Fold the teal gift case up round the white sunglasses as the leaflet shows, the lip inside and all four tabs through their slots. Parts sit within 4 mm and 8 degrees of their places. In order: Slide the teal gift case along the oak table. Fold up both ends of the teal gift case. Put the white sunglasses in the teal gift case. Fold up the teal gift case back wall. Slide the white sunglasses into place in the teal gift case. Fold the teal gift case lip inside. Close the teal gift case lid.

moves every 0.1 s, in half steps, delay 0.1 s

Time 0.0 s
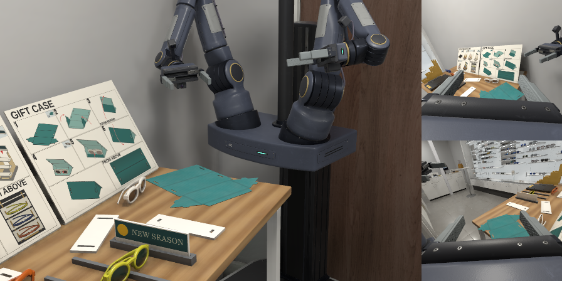C517 R483576650537515408407504463110e486506745 L554554613402507484486528595110e599506685

hold
B499502498
B498507492
L503500500 B496514484
B493521475
B490528468
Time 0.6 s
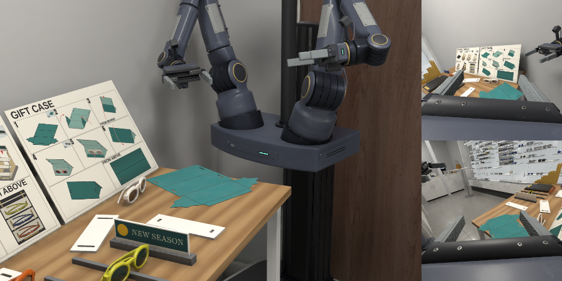C517 R485577650534515407406504467110e490506745 L554554611401507487489528595110e601506683

B489535460
B488541453
B486547446
R504498499 B485551442
B484557435
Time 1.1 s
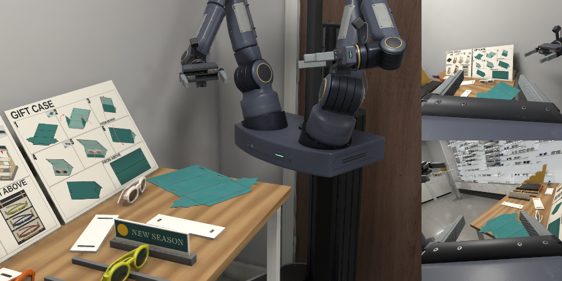C517 R496576653517515403402504483110e515506746 L558554602400507504506528596110e615506667

B483560431
B482564427
B481567423
B481568422
B481570420
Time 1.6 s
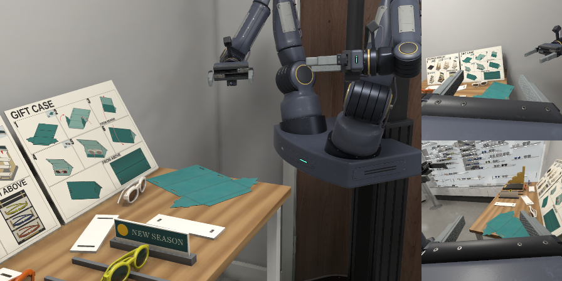C517 R517576653488515402401504513110e566506735 L561554586406507533534528590110e635506627

B481570420
B481568422
B481569421
B482566425
B482564427
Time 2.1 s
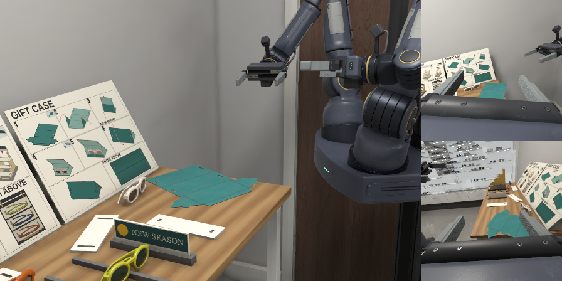C517 R536576646459515410409504542110e606506710 L558554569420507560559528576110e641506587

B483559433
B484556436
B485551442
B487546448
B488539455
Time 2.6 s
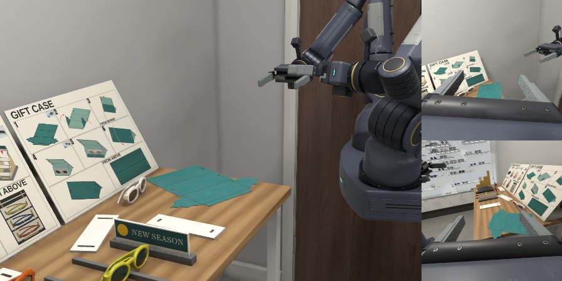C517 R548576638441515421420504560110e628506688 L553554558434507575574528562110e639506561

B490533461
B492526470
B493520478
B495513485
B498506493
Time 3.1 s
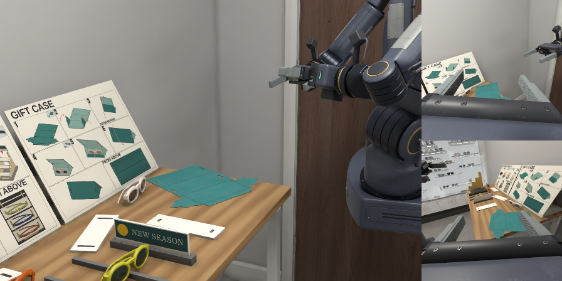C517 R553576632432515428428504569110e641506670 L549554552444507583581528552110e634506543

B498505497
B493510497
B486519494
B480528492
B476536489
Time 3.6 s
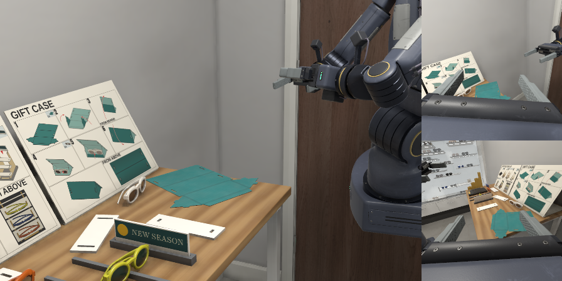C517 R556576627430515430429504571110e644506663 L550554547446507584582528550110e635506536

B471543487
B468547486
B464552484
B463555483
B462556483
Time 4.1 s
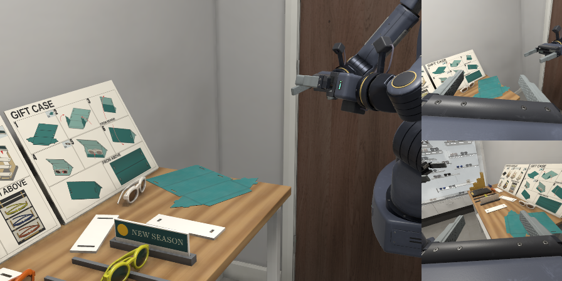C517 R566576601427515434433504574110e655506635 L556554522450507586584528546110e639506508

B463554483
B464553483
B467548485
B470545487
B474538488
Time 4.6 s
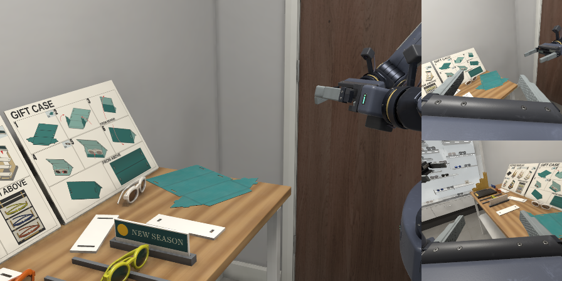C517 R576576572423515438438504578110e667506600 L561554493456507589587528541110e643506474

B479530490
B484522493
B491513497
hold
hold
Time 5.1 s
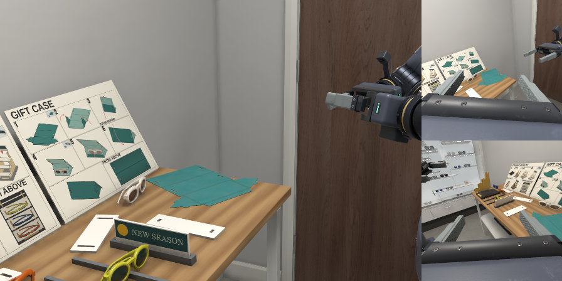C517 R579576558421515440440504580110e672506582 L563554480458507590588528539110e644506457

hold
hold
hold
R511496506508504488500 L487510516489500489500
R522494517516510475500 L470522533477500479500
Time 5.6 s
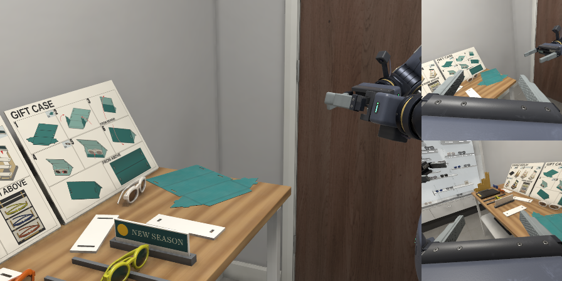C517 R579576559421517440440504580110e672506582 L562555481458508590588527538110e644506457

R524492523519512471500 L466526539474498476500
R518496523519512471500 L461530538473498474500
R509502522518512469500 L459532539473498474500
R500504522518512469500 L456534541473498474500
R492510523518512469500 L454540541473498474500
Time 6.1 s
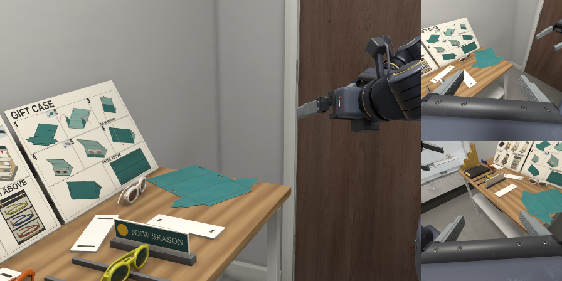C517 R583576566425550456452504587110e692508571 L550564493464543583593513533110e640505456

R481518524516512468500 L452546542475500473500
R466528528515512466500 L445554547477500473500
R452538531513510467500 L437560548478500472500
R440552534510508470500 L436566546482500475500
R434562534508508476500 L440570545488498479500
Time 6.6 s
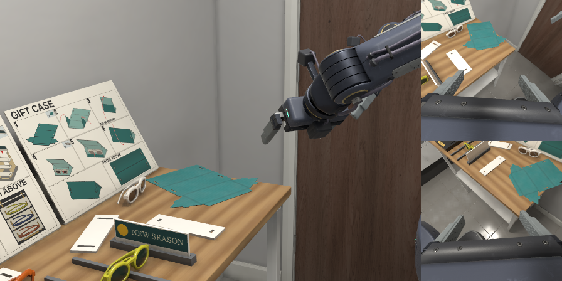C517 R573585574440575471462506592110e677506579 L535579505479566572595496532110e614503444

R433568532504508481500 L444572545494498483500
R432574528502508489500 L446578544499496487500
R435578527500508496500 L451580545503494492500
R442578527499508503500 L457582544507490497500e387562475
R446580532498510507500 L462586545511484502500e394570476
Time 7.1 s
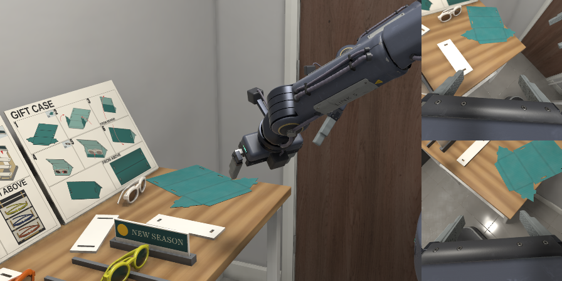C517 R554605582446580475469508595110e649511592 L521600518483568571592486536110e579517432

R447580535495512510500 L467584543513478506500e403578475
R457574538496518517500 L482566537512474508500
R469568542495522521500 L492546529508468510500
R489546538498528522500 L503524518502464510500
R505520536500532522500 L509508512499462509500
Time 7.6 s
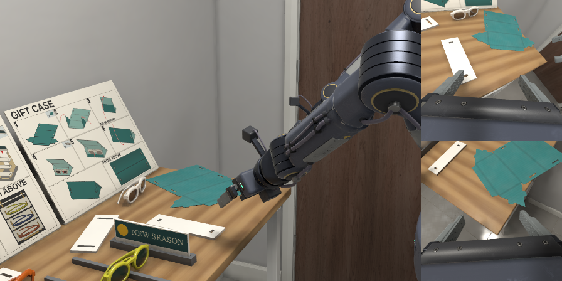C517 R543623591433572481482508598110e639525608 L515615526463560571583487554110e562532428

R520496529503534518500 L513494506497464510500
R525484527505534513500 L513490501495464508500
R531474525505534509500 L514486497494464507500
R535468523505534507500e517470476 L515484494494464507500
R538464522507536506500e515462466 L518480491495464508500
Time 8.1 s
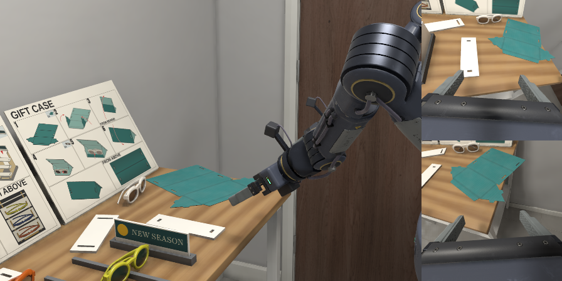C517 R549621599422562507513504599110e646531616 L518614527438559551560495580110e559530435

R538462522507536506500e513462463 L520480490495468508500
R543458522507536506500e515460460 L512486493495478504500
R540460521506534504500e514464465
R526476511504520500500
R510490503502508499500
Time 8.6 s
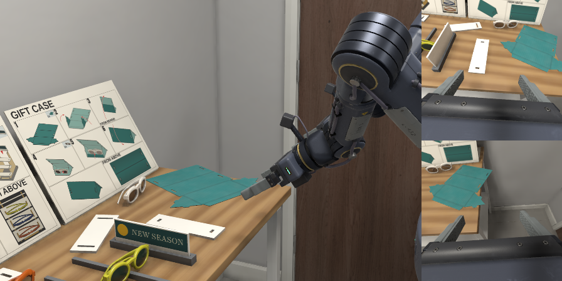C517 R559611604426557535543501590110e651520606 L521610526426558536544500590110e558527445

R503498501 L502498499
hold
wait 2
L504498499
R501498497
hold
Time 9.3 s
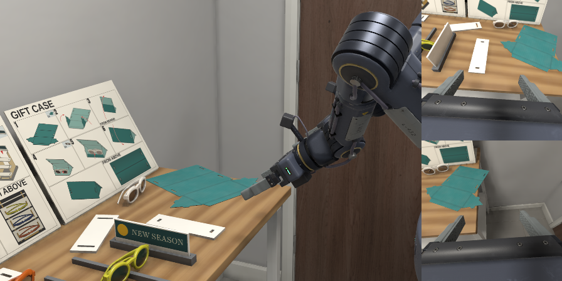C517 R560610604427558536544500590110e651519605 L521610526427558536544500590110e559527445

hold
hold
L485508538497508497500
L466518579493516494500
L458524596493520492500
L459524595495520491500
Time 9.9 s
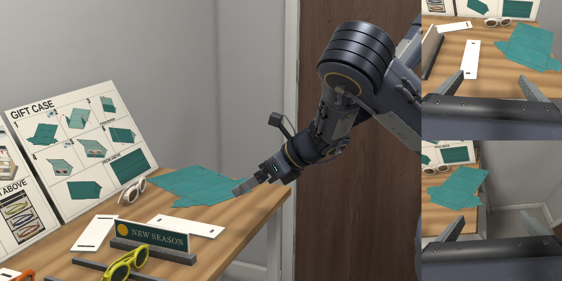C517 R560610604427558536544500590110e651519605 L516613537431561539551501586110e554530449

L463524593495518491500e460544556
L461524594495518493500
L461524594495518493500
L461526594495516493500
L461528594496516495500
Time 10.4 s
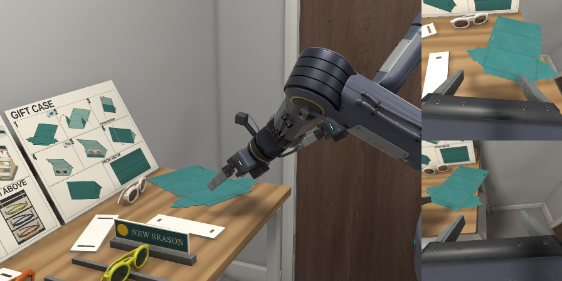C517 R560610604427558536544500590110e651519605 L505620563444568546564501576110e544541465

L461530594497516497500
L462528590497516497500
L461530592499514496500
L461532592501514497500
L464530585502512499500
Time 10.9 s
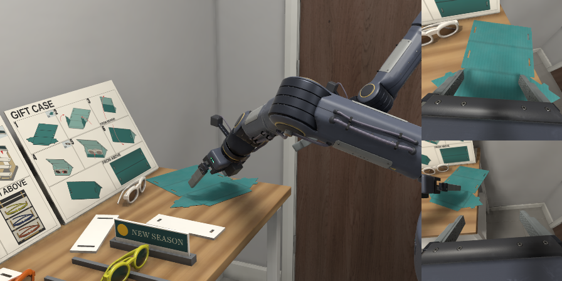C517 R560610604427558536544500590110e651519605 L494629589453572551574501567110e539556486

L477528552
L494524517
L501516497
L504514494
L519510478500488500500
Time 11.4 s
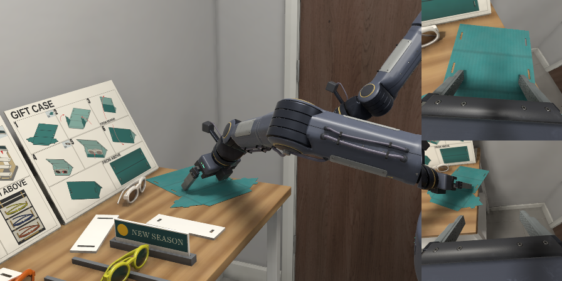C517 R560610604427558536544500590110e652519605 L490635598455572554577500564110e539568496

L537510458499474498500e507460491
L556512444497470497500e509456490
L569512439497470497500e511456489
L574512437497472497500e510464492
L574512437497474497500
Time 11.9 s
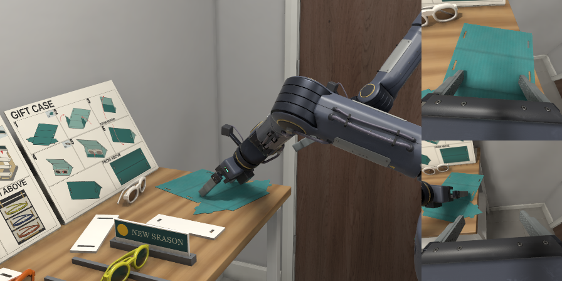C517 R560610604427558536544500590110e651519605 L503635586443571542560500580110e542556493

L574512437499476496500
L575512439499476496500
L576512436497474497500
L575512439498476494500
L567512446498484494500
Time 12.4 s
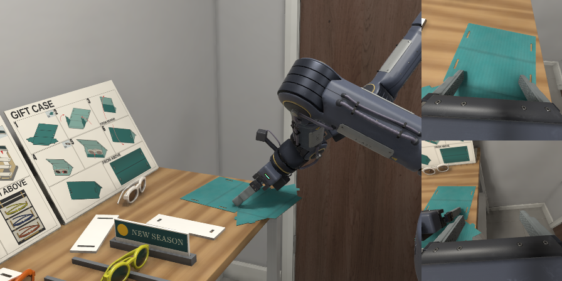C517 R560610605427558536544500590110e651519605 L520635572435570531543500590110e544550492

L559508458
L539494474
R501500497498500501460 L518478487500498496460
R503516490488500507460 L511466483513498495460
R502534482476500511460 L516468470525500493460
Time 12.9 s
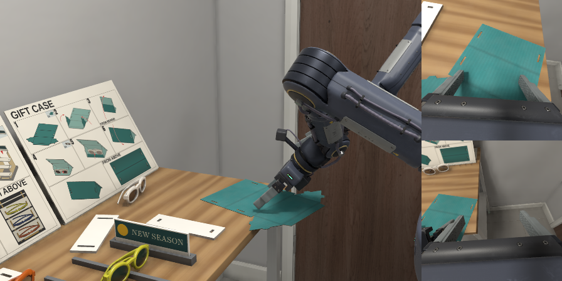C517 R560612604426558534544505590110e651521607 L531631564436571530538495592110e547543488

R503540480471500513500 L520472456533500492500
R501536480469498514460 L521476449533498492500
R502534478470498516460 L521482443533498492460
R502532478470500516460 L518488440533498492460e488512406
R504530477469500514462 L516494436533498492462
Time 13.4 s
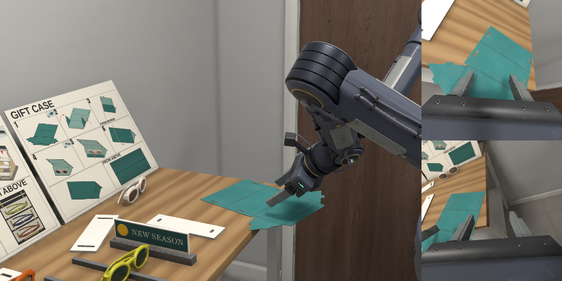C517 R560622598418554517541535584066e653536622 L536626550441564550535464587070e544541465

R504528477469500514500 L514498437533500492500
R506528476470500516500e535600557 L514502437533500492500e488554391
R506526476470500516500e547620555 L511510440533498492500e485590377
R510524477470500516500e558632546 L506516444536498493500e494626363
R512522476472500515500e562632532 L503520452534500493500e517644361
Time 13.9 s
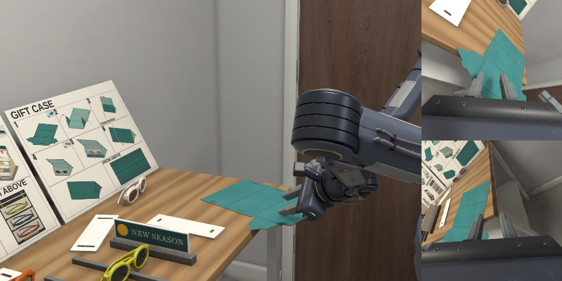C517 R561630593411545503534563569032e664564635 L539628534446550567530437571032e542559433

R515524473470500516500 L499526460536498493500e538662365
R517524472470500518500e533574507 L495530470534498493500e561660385
R519522476473500515500e567632489 L492532479529498493500e573646410
R516518479478500510500 L491528488524500495500e571624439
R512508491488502509500 L497516497513500499500e543574473
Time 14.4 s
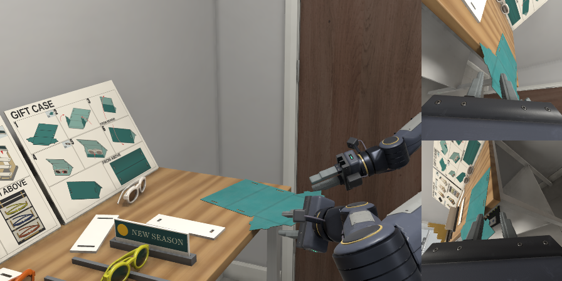C517 R565635586406534494526582551032e677590637 L538635527448534578524418552032e554593408

R504504494497500503500
hold
hold
R500498496494500502500 L495500504512506491500e528530483
R500498494488500507500 L488500509524514484500
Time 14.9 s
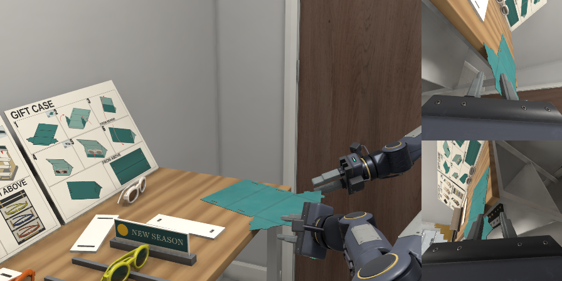C517 R566636585405530492523585547032e683601634 L537637528450530581523414546032e561604403

R497500493484500508500 L485500510529516480500e552558478
R497500493484500508500e526556477 L485500510529516480500e547560488
R497498493484500508500e526558473 L485500510529516480500e538558498
R499498492484500508500e523556472 L487500509527516481500
R499500492484500508500 L487498509528516483500
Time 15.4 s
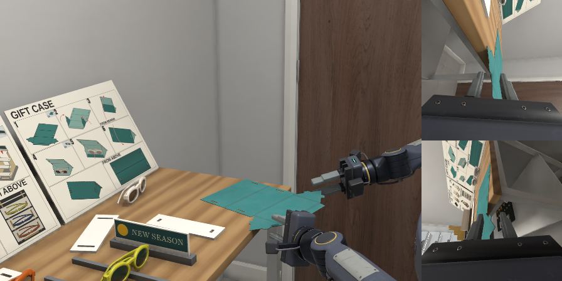C517 R565637583403522488517593534032e689616628 L532637531467515593511402519032e572619401

R499500492484500508500 L485500510528516483500
R496500491486500508500 L482502513524514484500e498534522
R496500489490500506500 L478500515517510489500e485520523
L485498510510506494500
hold
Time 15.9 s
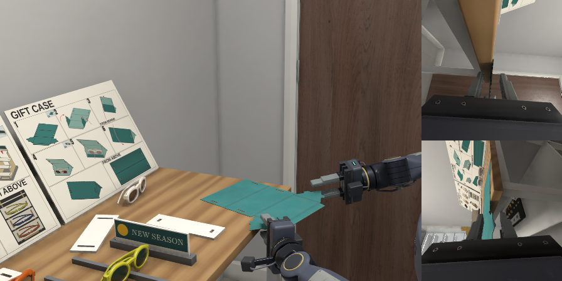C517 R563637581402515487511597524032e692625623 L527637534478500598500400500032e572627405

hold
L502500499498500501468
L502500499
hold
hold
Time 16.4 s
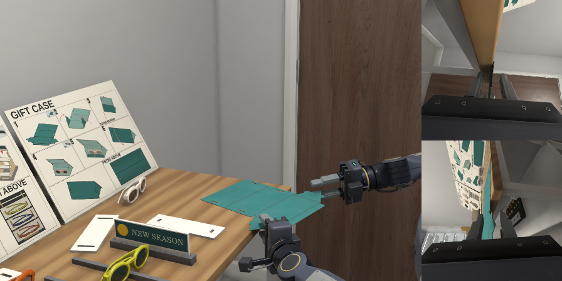C517 R563637581402515487511596524032e692626622 L527637534479500598500400500032e572627406

hold
hold
hold
hold
R499498498 L502498499500498500500
R492498497 L506498498500488500500
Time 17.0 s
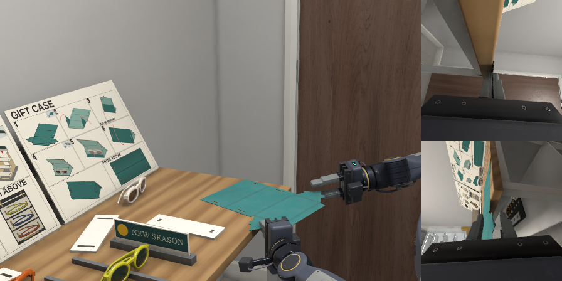C517 R563637581402515487511596524032e692625622 L527637534479500598500400500001e572627406

R486500497 L509500495500480500500
R483500496 L510500492500476500500
R481500496 L510498492500474500500
R481500496 L510498494500474500500
R483500496 L511498496501476502500
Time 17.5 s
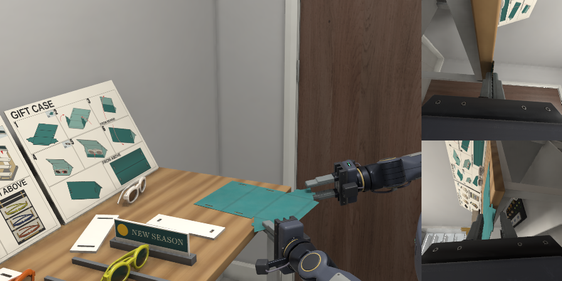C517 R559637580402515486511596524032e687627624 L529637533462501592500400501001e582636406

R490498497
R497498499 L504498499502496499500
hold
L502498499500500500500
hold
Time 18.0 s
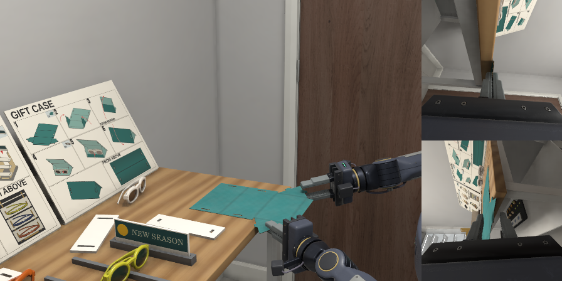C517 R557637580402515487511596524032e683627624 L530637532452500588500400500001e590644409

R500498500496500501500
R493498498485500506500
R487500499473500513500
R481500496470500516500
R481500496473500515500
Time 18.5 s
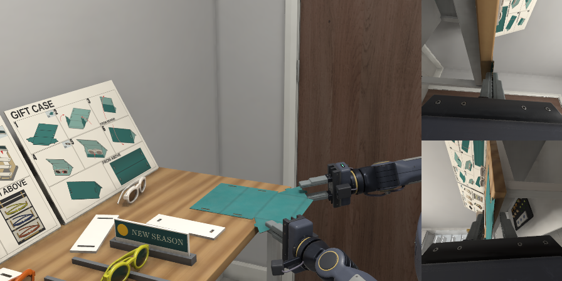C517 R555637580401509485507599513032e685634619 L530637532452500588500400500001e590644409

R489498498484500508500
hold
hold
R502500499500500500468
hold
hold
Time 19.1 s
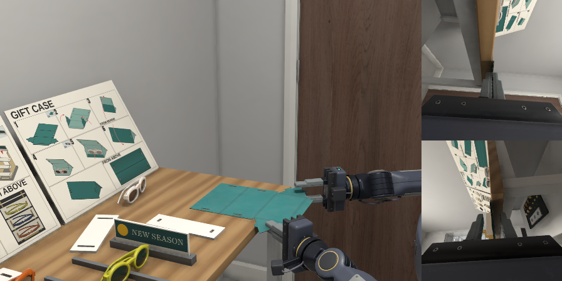C517 R552637580401500485500600500032e685643611 L530637532452500588500400500001e590644409

hold
hold
hold
R502498499502500499500 L502498499498500501500
R509496496515500494500 L509496496486500508500
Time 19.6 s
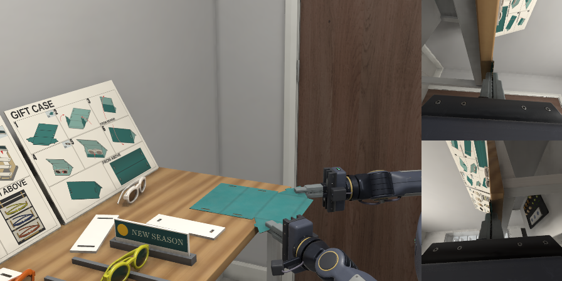C517 R552637580401500485500600500001e685643611 L530637532452500588500400500001e590643409

R516492492527500487500 L516494492473500515500
R517490489533500485500e480418570 L518492491468500517500
R518492491532500483500 L519492493467500515500
R518494491532498483500 L519492493467500515500e436428484
R517492489532498483500 L519492493468500517500e433424492
